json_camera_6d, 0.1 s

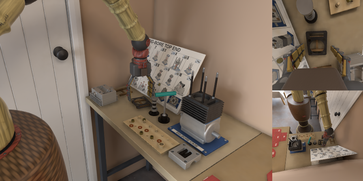R 20 29 1132, 0 90 44, -92 18 -36, 101. Base. Camera 562, 0 -90 -44
{"arm": {"position": [0.020, 0.029, 1.132], "rotation": [0.399, 0.401, -0.824, -0.917, 0.176, -0.359], "gripper": 0.101}, "base": [0.000, 0.000, 0.000]}

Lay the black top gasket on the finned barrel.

{"arm": {"position": [0.021, 0.030, 1.132], "rotation": [0.399, 0.401, -0.824, -0.917, 0.176, -0.358], "gripper": 0.101}, "base": [0.000, 0.000, 0.000]}
